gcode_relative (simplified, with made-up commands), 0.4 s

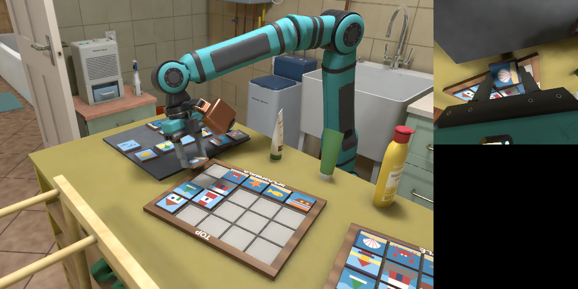R 689 -122 44, -6 32 -94, -100 -4 5, 54. Camera 1180 494 507, -60 -64 -47, -73 68 1

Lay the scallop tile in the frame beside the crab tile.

G91 G1 X-32.6 Y36.3 Z-7.5 A-14.3 B-2.6 C7.2 S46.1
